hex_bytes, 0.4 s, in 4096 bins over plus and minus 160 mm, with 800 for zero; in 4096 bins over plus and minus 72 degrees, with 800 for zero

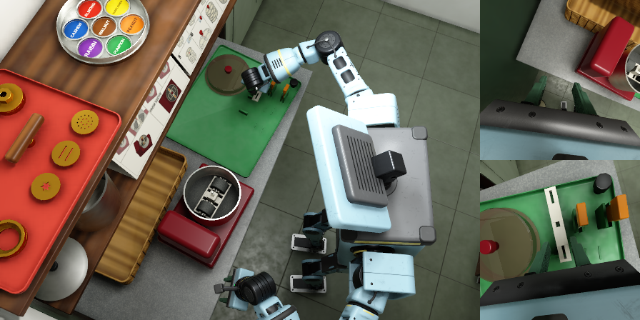R 129 1717 1035, 19 90 39, 90 -1 -44, 39. L -2 1477 170, -43 90 8, 20 1 98, 50. Base. Camera 1797, 3 93 38, 100 -3 0

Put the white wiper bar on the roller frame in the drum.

7877FD9C48098007EDA758008008008008008008AD800800800
